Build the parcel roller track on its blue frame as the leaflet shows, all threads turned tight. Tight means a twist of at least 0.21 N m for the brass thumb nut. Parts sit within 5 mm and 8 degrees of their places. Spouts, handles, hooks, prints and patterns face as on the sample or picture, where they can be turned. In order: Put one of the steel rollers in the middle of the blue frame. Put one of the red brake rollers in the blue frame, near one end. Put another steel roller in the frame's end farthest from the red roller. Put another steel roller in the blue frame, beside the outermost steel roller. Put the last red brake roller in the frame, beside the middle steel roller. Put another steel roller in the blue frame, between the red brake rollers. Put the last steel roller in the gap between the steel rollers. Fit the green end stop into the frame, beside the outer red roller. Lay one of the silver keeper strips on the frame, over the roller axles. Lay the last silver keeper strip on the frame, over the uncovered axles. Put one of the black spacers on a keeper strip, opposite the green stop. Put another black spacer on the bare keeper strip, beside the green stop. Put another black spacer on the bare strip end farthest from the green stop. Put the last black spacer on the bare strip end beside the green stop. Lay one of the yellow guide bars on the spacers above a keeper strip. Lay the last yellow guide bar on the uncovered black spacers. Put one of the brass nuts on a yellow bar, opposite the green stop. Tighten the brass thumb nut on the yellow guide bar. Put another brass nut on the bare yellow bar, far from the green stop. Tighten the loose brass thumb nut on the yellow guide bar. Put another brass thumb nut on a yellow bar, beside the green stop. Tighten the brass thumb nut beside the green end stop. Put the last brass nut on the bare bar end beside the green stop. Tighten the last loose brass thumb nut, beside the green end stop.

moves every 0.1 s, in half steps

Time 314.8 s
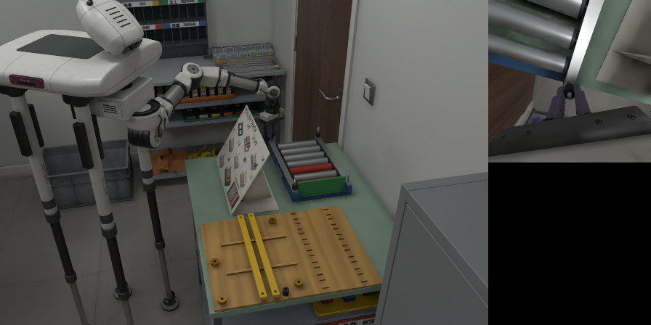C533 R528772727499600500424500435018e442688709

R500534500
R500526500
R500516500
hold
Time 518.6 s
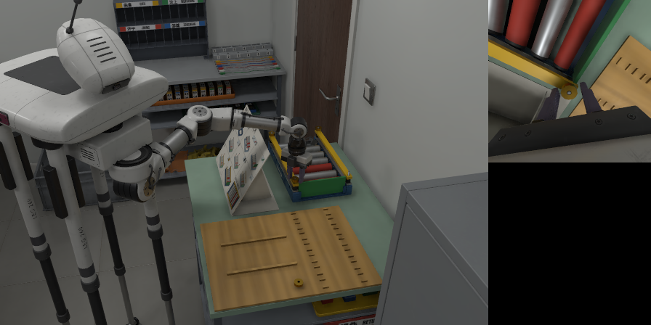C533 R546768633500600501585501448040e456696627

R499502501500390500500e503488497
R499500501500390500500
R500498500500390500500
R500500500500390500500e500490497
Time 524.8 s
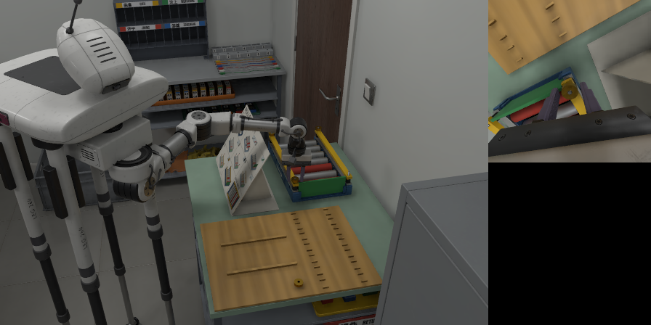C533 R546768633500600501400500496040e455702628

R500500500500390500500e504494499
R500500500500390500500
R500498500500390500500e504490499
R500500500500390500500
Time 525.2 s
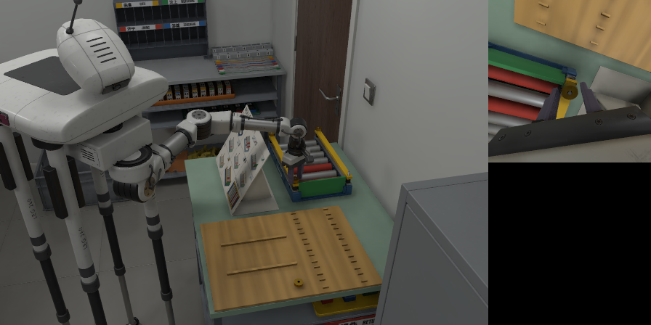C533 R546768633500600501425500433040e456701628

R501500501500390500500e503488497
R500502500500390500500
R500500500500390500500
R500500500500390500500e504494499
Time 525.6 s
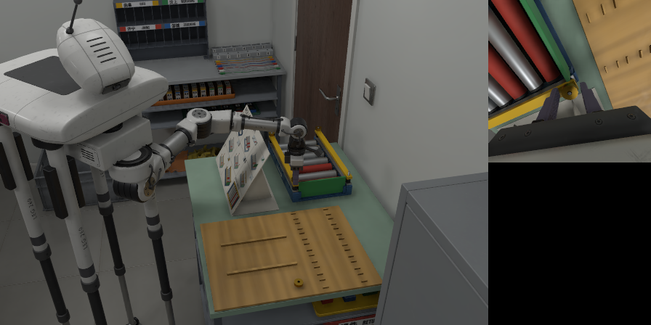C533 R546768633500600501504501400040e456699628

R500500500500390500500
R500498500500390500500e503486497
R499500501500390500500
R501500501500390500500
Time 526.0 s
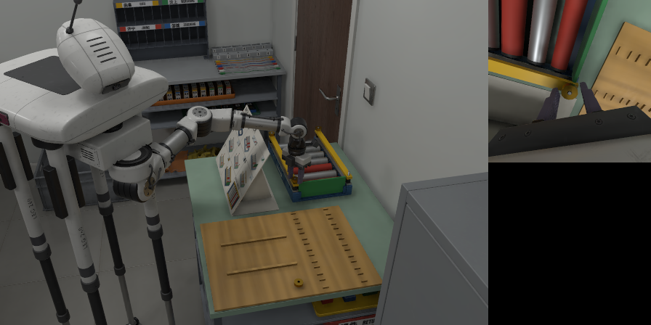C533 R546768634500600501573501432040e456697627

R500500500500390500500e500488497
R500500500500390500500
R499500501500390500500
R500502500500390500500e500490497
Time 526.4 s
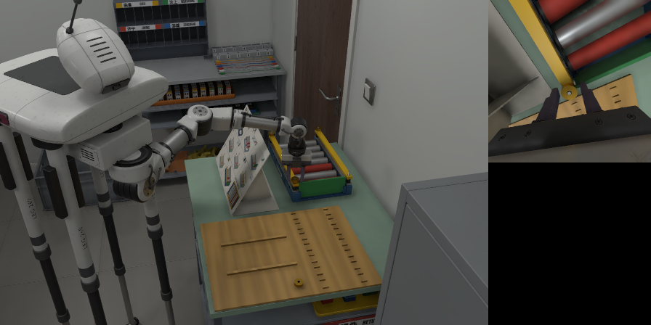C533 R546768634499600501600500504040e456696627

R500500500500390500500
R500498500500390500500e502484496
R499500499500390500500
R500500500500396500500
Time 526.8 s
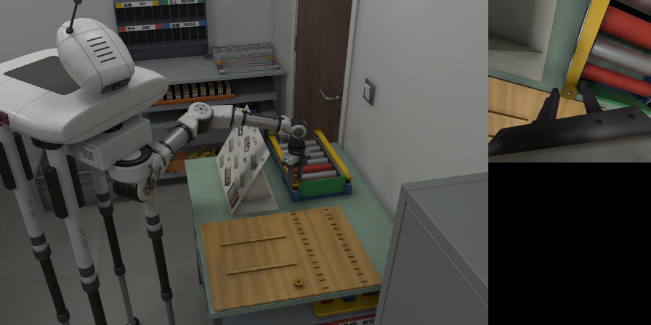C533 R546768634499600501568500573040e457693626

R500500500500434500500
R500500500500474500500
hold
R500500500500500500477
R500500500
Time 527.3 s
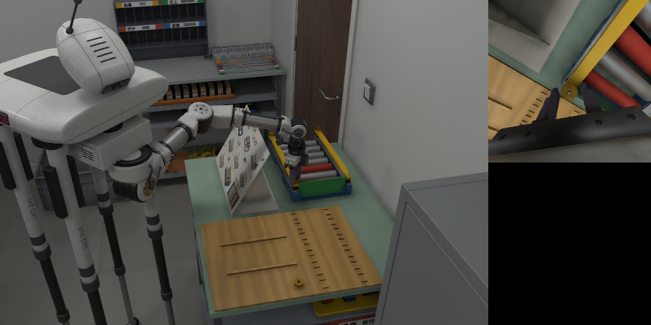C533 R546768634499600501552500586040e457693626

hold
hold
hold
hold
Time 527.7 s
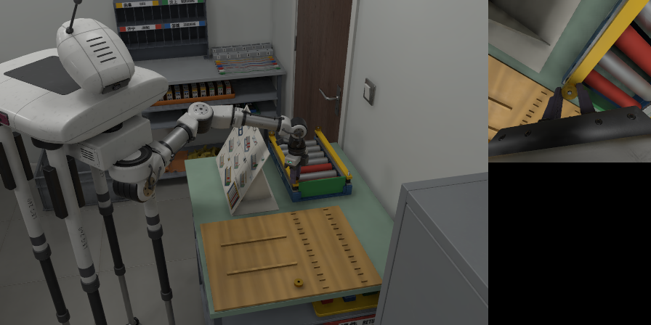C533 R546768634499600500552500586027e457693626

R501500501501506499490
R501500501501544499500e503498500
R501500501500584500500
R501500501500606500500e499506501
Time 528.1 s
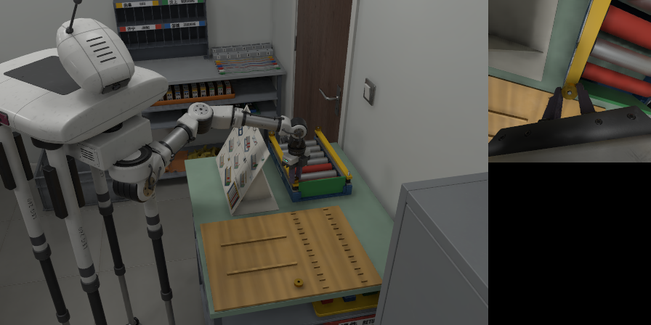C533 R546768634499600501580500560027e457693626

R501500501500610500500
R501500501500610500500
R501500501499610499500e496512504
R501500501499612499500
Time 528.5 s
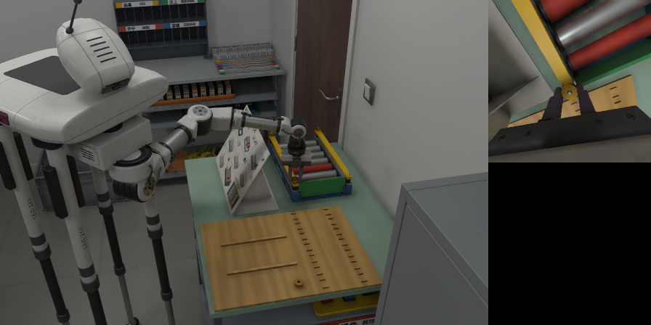C533 R546768634499600501599501486027e456695627

R501500501500612500500e499508501
R501500501500612500500
R501500501500610500500e499508501
R501500501500610500500
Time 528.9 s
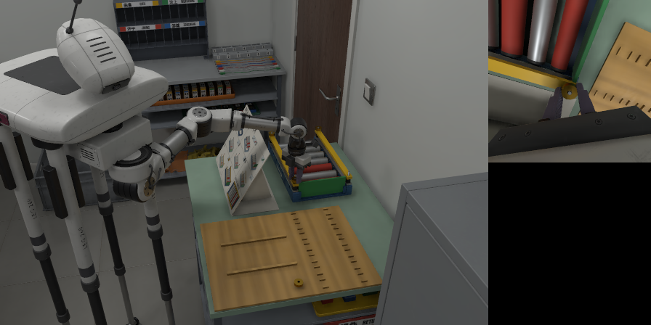C533 R546768633499600501567501426027e456698627

R501500501500610500500e499508501
R503500500500612500500
R500500500500612500500e499506501
R500500500500612500500
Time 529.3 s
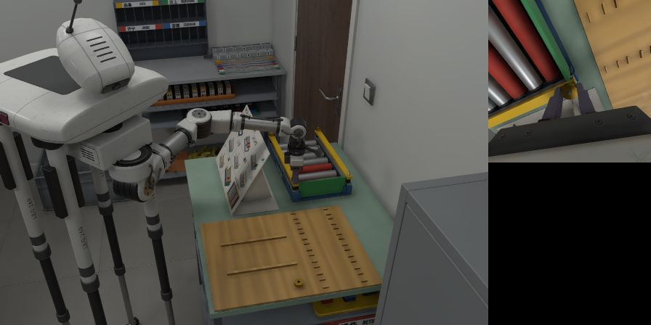C533 R546769633499600501485501401027e456699628

R500500500500610500500e499506501
R500500500500610500500
R500500500500610500500e503502500
R500500500500610500500
